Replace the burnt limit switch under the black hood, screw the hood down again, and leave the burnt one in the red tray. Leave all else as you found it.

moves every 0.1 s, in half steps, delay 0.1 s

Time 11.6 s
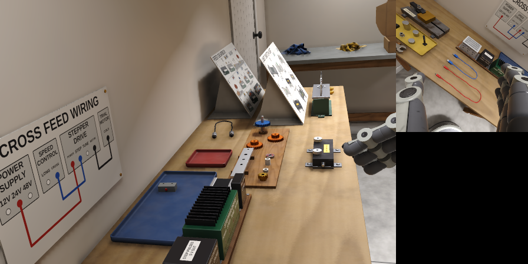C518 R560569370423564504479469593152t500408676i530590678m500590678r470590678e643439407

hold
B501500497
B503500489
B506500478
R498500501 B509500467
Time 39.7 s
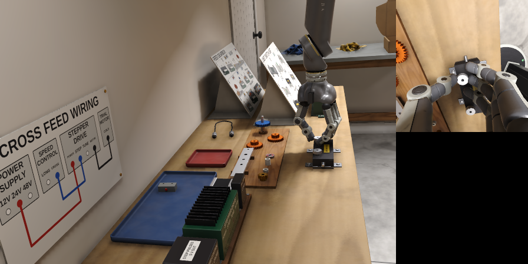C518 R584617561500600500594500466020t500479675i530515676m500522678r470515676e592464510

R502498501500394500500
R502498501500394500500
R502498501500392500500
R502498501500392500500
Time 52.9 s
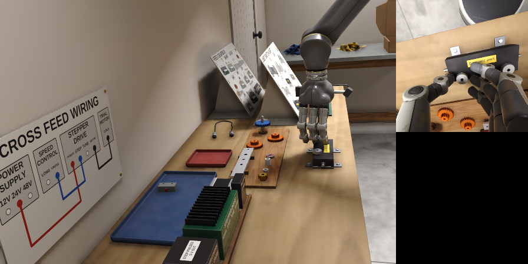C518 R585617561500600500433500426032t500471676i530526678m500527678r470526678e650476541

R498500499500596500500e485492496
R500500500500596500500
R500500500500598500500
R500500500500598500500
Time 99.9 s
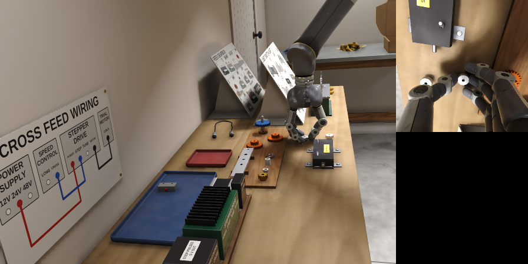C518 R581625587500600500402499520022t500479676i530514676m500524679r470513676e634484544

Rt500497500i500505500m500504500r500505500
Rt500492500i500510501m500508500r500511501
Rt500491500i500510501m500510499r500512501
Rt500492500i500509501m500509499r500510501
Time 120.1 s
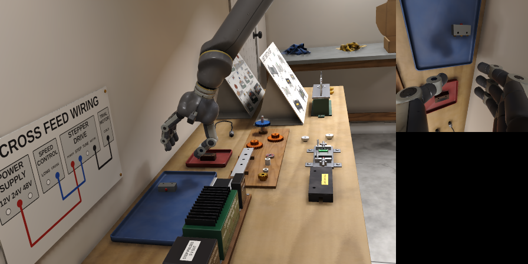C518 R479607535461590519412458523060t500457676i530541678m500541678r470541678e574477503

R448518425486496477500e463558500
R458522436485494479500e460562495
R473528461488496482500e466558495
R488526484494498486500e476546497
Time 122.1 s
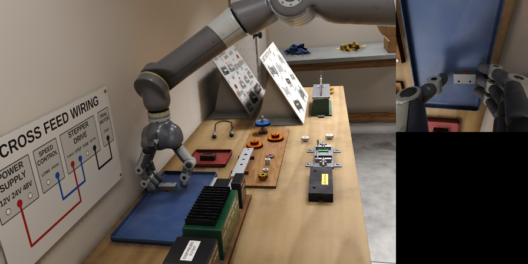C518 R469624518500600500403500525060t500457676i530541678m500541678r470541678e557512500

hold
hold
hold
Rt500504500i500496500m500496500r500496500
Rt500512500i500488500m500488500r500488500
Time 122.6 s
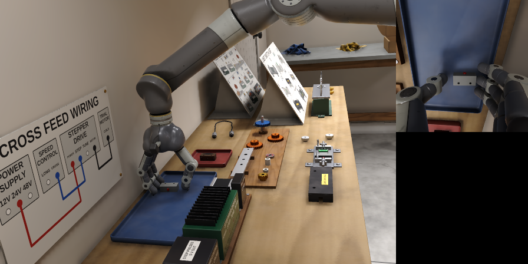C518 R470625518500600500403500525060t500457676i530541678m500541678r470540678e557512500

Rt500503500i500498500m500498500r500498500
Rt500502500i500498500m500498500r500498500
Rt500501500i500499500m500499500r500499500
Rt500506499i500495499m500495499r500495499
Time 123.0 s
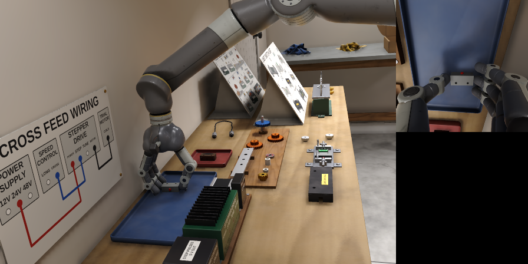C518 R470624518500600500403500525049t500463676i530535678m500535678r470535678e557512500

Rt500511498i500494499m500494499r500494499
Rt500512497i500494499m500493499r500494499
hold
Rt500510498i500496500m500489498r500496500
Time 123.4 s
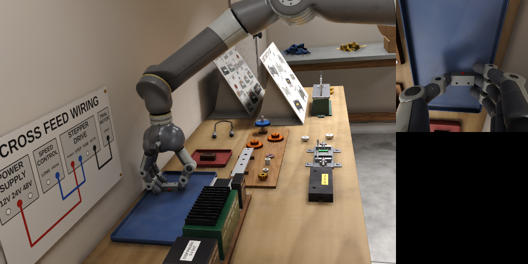C518 R470624518500600500403500525044t500468675i530529677m500535678r470529677e557512500

Rm500488497
Ri500497499m500487497r500497499
Rt500509498m500486497
R500498500i500498500r500498500
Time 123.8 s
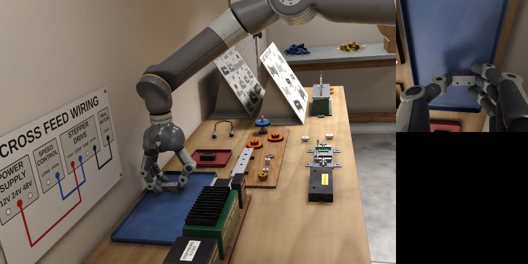C518 R470624518500600500403500525044t500468675i530525677m500536679r470525677e557512500

R500484500
R502466501
R510446503501502502500
R519438505503508503500
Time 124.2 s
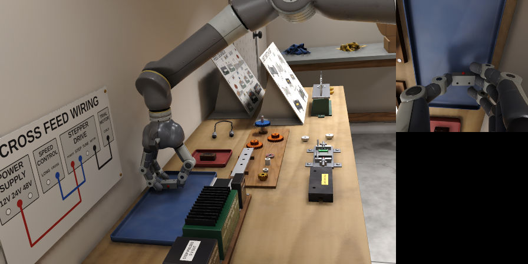C518 R470620518500600500403500525044t500468675i530524677m500536679r470524677e559505500

R532450511506520510500
R542472514508532515500
R549480511508538517500
R554480513507540521500
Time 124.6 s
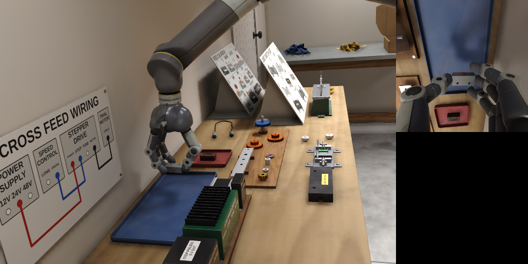C518 R478610521491599506410489542044t500469675i530524677m500536679r470524677e567486501

R564478516508544525500
R572478518507550529500
R576478519505552533500e531418434
R579480522503552534500
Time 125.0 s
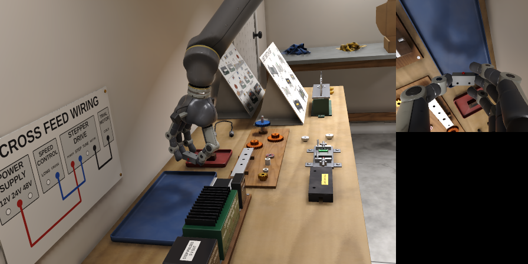C518 R492606525475595517434470569044t500469675i530524677m500536679r470524677e576466492

R579478522500554537500
R581480522497552541500
R581480522496552545500
R582482525493550546500
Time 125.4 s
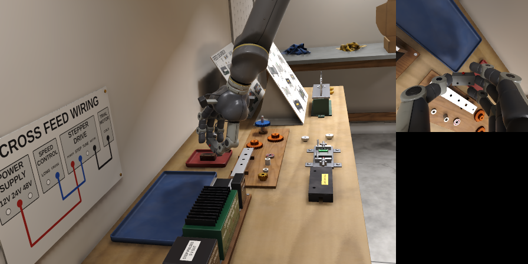C518 R509601530457585529478458588044t500469675i530524677m500536679r470524677e579457476

R584486525493548548500
R588492528489548549500
R592496528478550548500
R590500527468550541500e536496572
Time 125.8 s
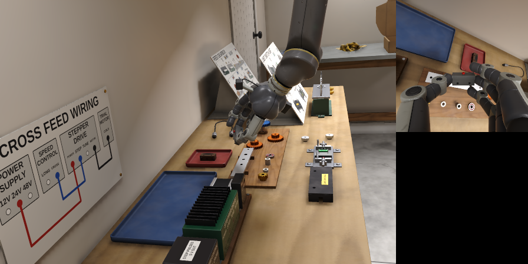C518 R528597536442570542527468591044t500469675i530524677m500536679r470524677e583455482

R582504527455550521500e556480559
R572504524447546504500e576466548
R561504521451542497500e573468537
R555508519458538495500e563478534
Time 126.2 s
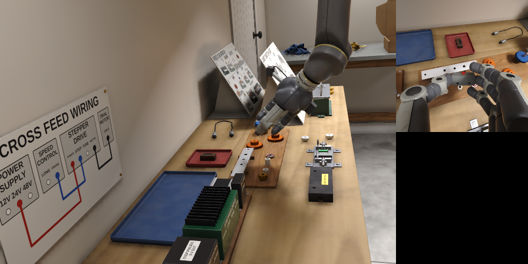C518 R546598542448576539562502578044t500469675i530524677m500536679r470524677e597449493

R549510518462536494500
R549510518464536494500
R549510518467538493500
R549512518467540491500
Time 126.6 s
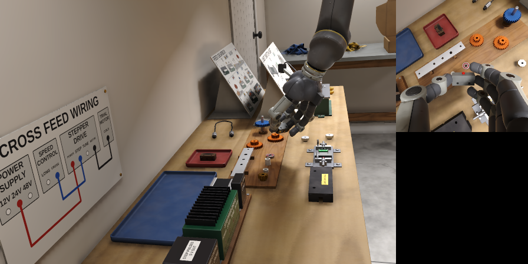C518 R558600545462588529582518554044t500469675i530524677m500536679r470524677e609447501

R555516519466546488500
R568520525461558483500
R579522528460568479500
R581526529463572475500e508524540
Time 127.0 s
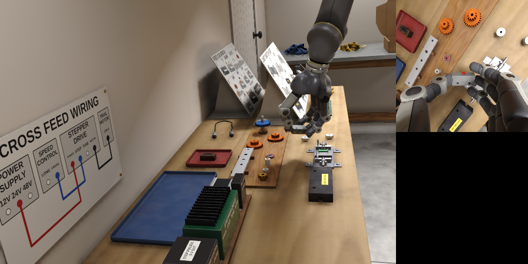C518 R572604550481597515598518511044t500469675i530524677m500536679r470524677e618449511

R570530524469564477500e492530537
R549540518480544482500e476536535
R526544509491524487500t500508499m500485497e471534529
R510540503498510493500e477528523
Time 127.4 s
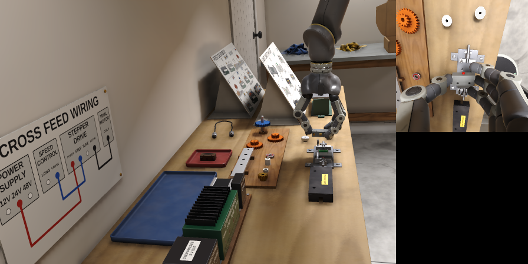C518 R586612554499600500595501469044t500469675i530524677m500536679r470524677e615457519

R502528501e484518514
Rt500508498i500501500m500488498r500501500e491508504
Rt500506499i500502500m500489498r500502500
Rt500504499m500490498
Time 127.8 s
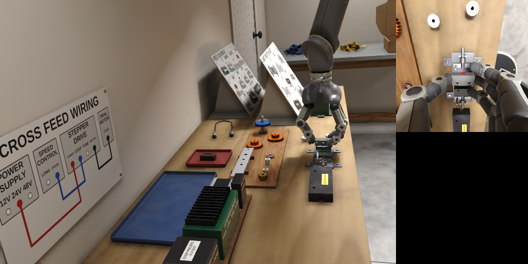C518 R586617555500600500594500466044t500468676i530524677m500535679r470524677e613459520

Rt500503499i500502500m500491498r500502500
Ri500507501r500507501
hold
Ri500506501r500507501
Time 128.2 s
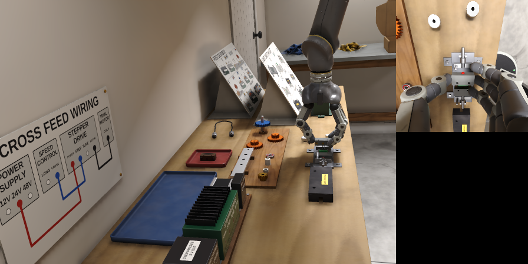C518 R586617555500600500594500466045t500467676i530529678m500535679r470529677e613459520

Rt500505499i500506501r500506501
Ri500506500r500506500
Ri500505500r500505500
hold
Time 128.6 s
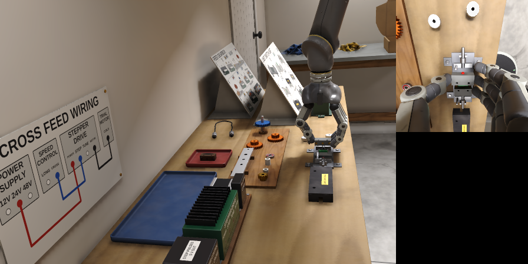C518 R586617555500600500594500466045t500467676i530536678m500535679r470536678e613459520

hold
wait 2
R500502500
R501506498500498500500
R501510498
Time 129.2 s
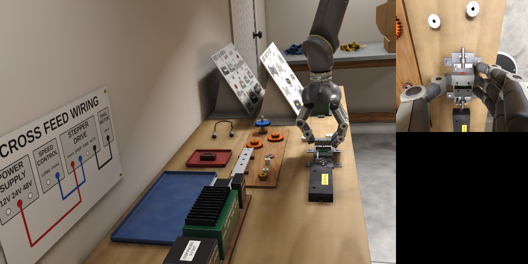C518 R586617555500600500594500467045t500467676i530537678m500535679r470538678e613459520

R501510498500498500500
R501510498
R501510498
R500510500
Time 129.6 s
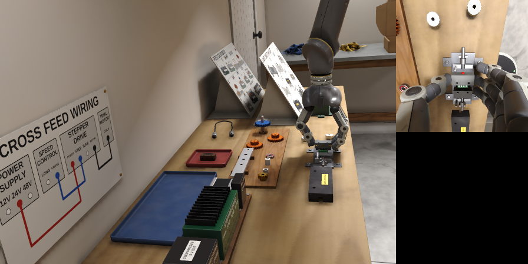C518 R586619554500600500595500468045t500467676i530537678m500535679r470538678e612461522

R500510500
R500508500
R500508500
R500510500
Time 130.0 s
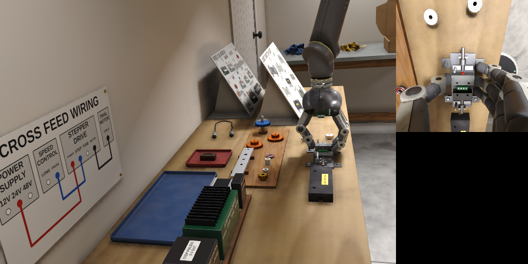C518 R586622554500600500595500468045t500467676i530537678m500535679r470538678e611462523

R500510500
R500508500
hold
hold
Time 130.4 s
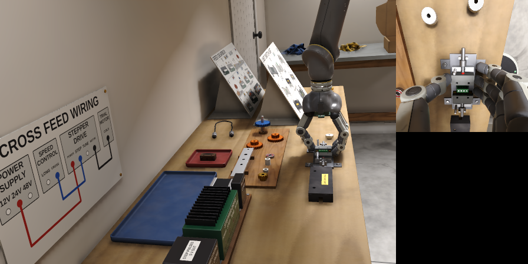C518 R586624554500600500595500468045t500467676i530537678m500535678r470538678e610463523

Rt500504499i500504500m500493499r500504500
Rt500502500i500502500m500497500r500501500
Rt500499500i500499500m500501500
Rt500498500i500501500m500502500r500501500
Rt500497500i500502500m500503500r500502500
Rt500496500i500504500m500504500r500504500
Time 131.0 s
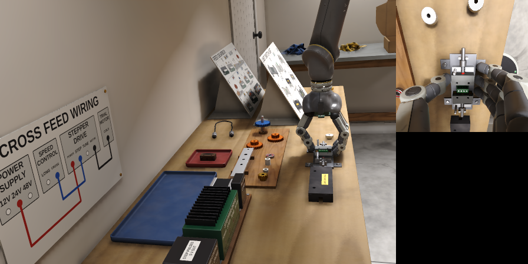C518 R586623554500600500595500468048t500465676i530539678m500537679r470540678e610463523

Rt500492500i500504500m500505500r500504500
Ri500501500r500501500
Ri500499500m500502499r500498500
Rr500498500
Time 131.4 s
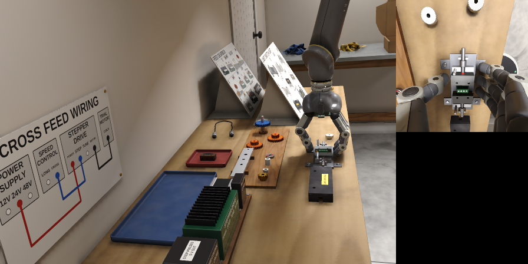C518 R586624554500600500595500468059t500458676i530542678m500541679r470543678e610463523

hold
hold
R500484500t500494499i500505500m500505500r500505500
R501466498
R498448493t500495500
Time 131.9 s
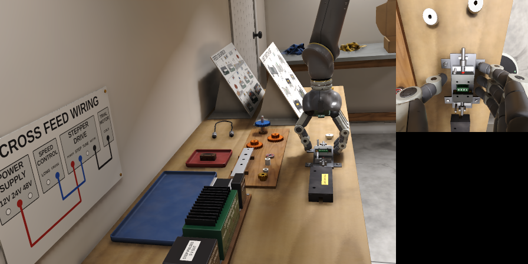C518 R586620554500600500595500468068t500453676i530544678m500544678r470545678e611461521

R495440482t500498500
R484456452498498499500
R475478425
R469494408500498500500
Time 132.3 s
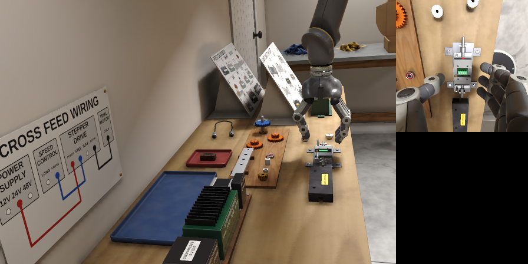C518 R583611544500600500595500469071t500452676i530546678m500546678r470546678e612453512

R469498404500498500500
R469500402
R469500404500498500500e456486440
R469500404498496499500e450488432
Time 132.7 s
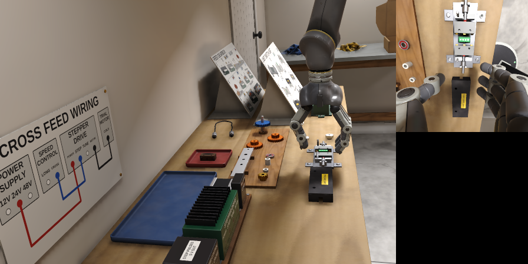C518 R577610523500600501595500470071t500452676i530546678m500546678r470546678e603449499

R469500404e454492427
R471502411500498500500e460494433
R476506423500498500500e467500447
R486518454e469510477
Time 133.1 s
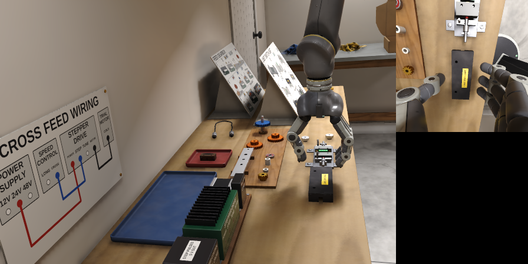C518 R570611504500600501596500472071t500452676i530546678m500546678r470546678e594448484

R496528484e470520502
R500522500e483514510
hold
hold
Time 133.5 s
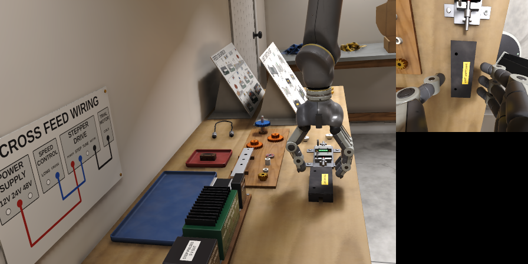C518 R570615502500600500596500472071t500452676i530546678m500546678r470546678e590451485

hold
R498512499
R499524498
R501532498
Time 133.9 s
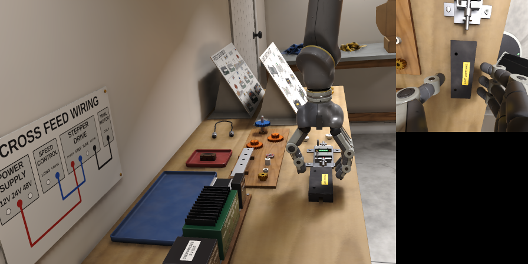C518 R570618501500600500596500472071t500452676i530546678m500546678r470546678e588452486

R500534500
R500532500
R500524500
R501514498
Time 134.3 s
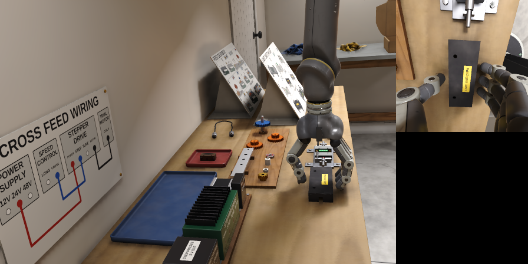C518 R570624501500600500596500472071t500452676i530546678m500546678r470546678e583458490

hold
hold
hold
Rt500508500i500492500m500492500r500492500
Rt500512500i500488500m500488500r500488500
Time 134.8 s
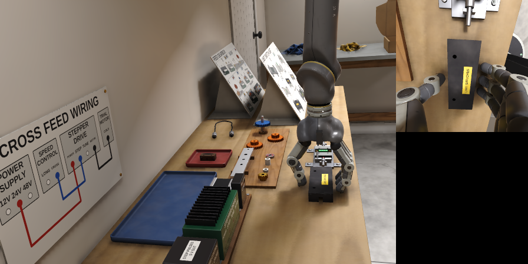C518 R570625501500600500596500472069t500453676i530545678m500545678r470545678e583458491

Rt500512500i500488500m500488500r500488500
Rt500503500i500498500m500499500r500498500
Rt500506498i500499499m500499499r500499499
Rt500511497i500497499m500497499r500497499
Rt500511497i500495499m500495499r500495499
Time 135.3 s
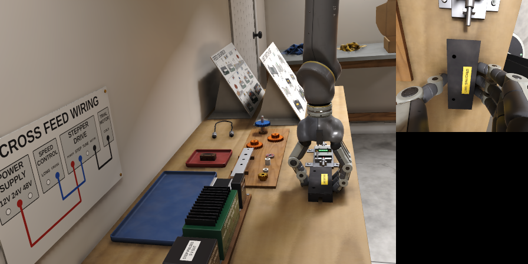C518 R570625501500600500596500472055t500460676i530538678m500538678r470538678e583458491

Rt500511498i500493499m500493499r500493499
hold
hold
R500482500t500511498
R499462502
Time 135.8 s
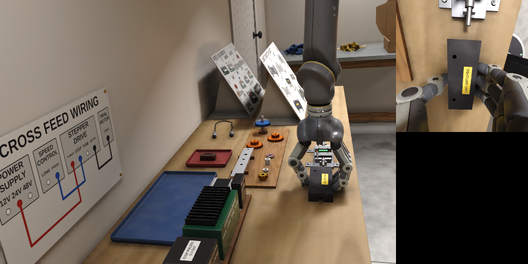C518 R570625501500600500596500472053t500461675i530537678m500537678r470537678e584457490

R501444502
R504434507
R511444534
R522464564
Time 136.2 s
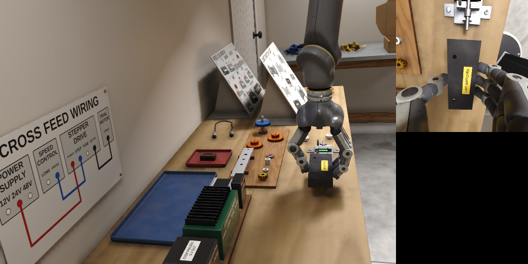C518 R570612503500600500596500472053t500461675i530537678m500537678r470537678e594448484

R529484589
R532496600
R534500601e528512562
R532500600
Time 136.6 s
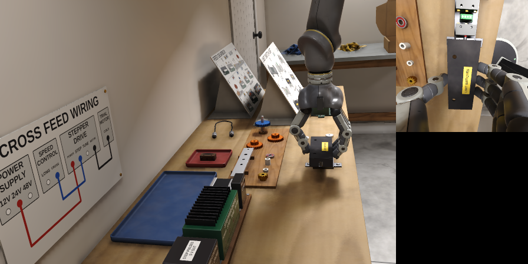C518 R577609522500600500596500472053t500461675i530537678m500537678r470537678e600448495

R534500601
R532502594
R524516571
R516532548
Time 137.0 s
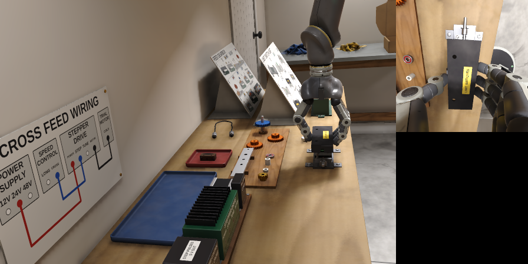C518 R584610543500600500596500472053t500461675i530537678m500537678r470537678e604453506

R506538522
R502532507
R501516498
hold
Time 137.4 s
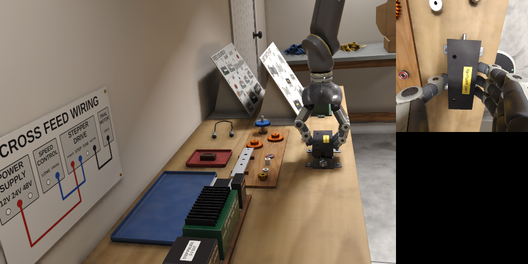C518 R585617548500600500596499472053t500461675i530537678m500537678r470537678e602458512

hold
R500500500
hold
R501504498
R501508498
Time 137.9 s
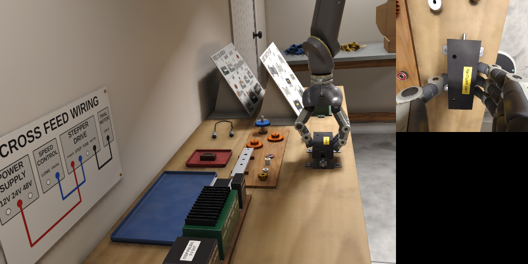C518 R585617548500600500596500472053t500461675i530537678m500537678r470537678e602458512

R501510498
R502508501
R502508501
R500508500
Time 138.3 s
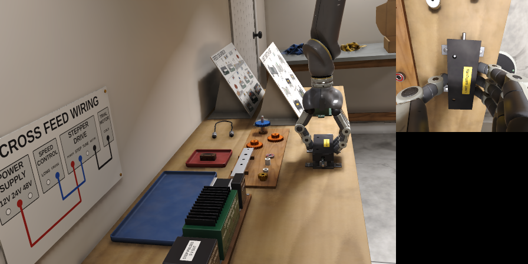C518 R585619548500600500596500472053t500461675i530537678m500537678r470537678e601459513

R500508500
R500508500
R500510500
R500510500
